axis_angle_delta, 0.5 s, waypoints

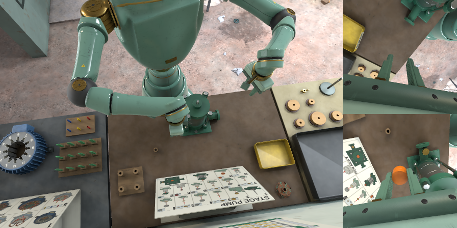R 487 -127 236, 1 -1 -100, -95 30 -1, 30. L 470 211 286, 0 1 -100, -100 -8 0, 30. Base. Camera 727 -230 1078, -34 13 -93, 40 92 -2

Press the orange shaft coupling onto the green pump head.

right position: -4.9 9.7 4.0; rotation: -0.01 0.02 1.00 16.7; gripper: 2.1
left position: 0.0 0.0 0.0
base: 0.0 0.0 0.0
